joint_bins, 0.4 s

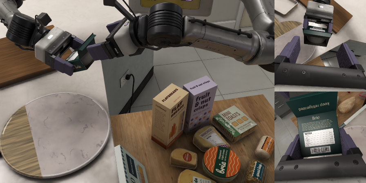R joints 43 73 -44 121 132 -40 -52, 453 -235 289, 26 91 -31, 95 -30 -6, 76. L joints 80 12 -66 89 115 -59 145, 475 -149 367, -28 -84 -46, -96 29 5, 87. Torso joints 323. Base. Camera 1065 7 761, -73 -9 -68, -12 99 -1

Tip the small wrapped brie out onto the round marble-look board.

156 115 108 100 79 80 154 200 128 129 128 128 128 127 127 236 128 128 128 128
